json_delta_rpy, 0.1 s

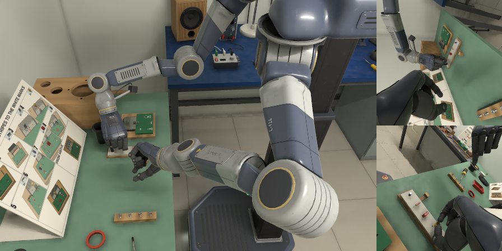R 492 -15 36, 0 0 -100, -36 93 0, 1, tips 18 34 107, 18 56 108, 7 44 64, -10 41 57, -22 40 52. L 418 194 151, 67 13 -73, -18 98 1, 4, tips 15 -33 125, 16 -60 125, 6 -44 74, -10 -40 66, -21 -39 59. Base. Camera 309 741 855, -5 -72 -69, -100 6 1

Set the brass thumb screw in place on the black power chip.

{"right": {"position": {"x": -1.6, "y": -7.7, "z": 5.8}, "rotation": {"roll": 0.0, "pitch": -0.3, "yaw": 3.0}, "grip": 0.00}, "left": {"grip": 0.04}}
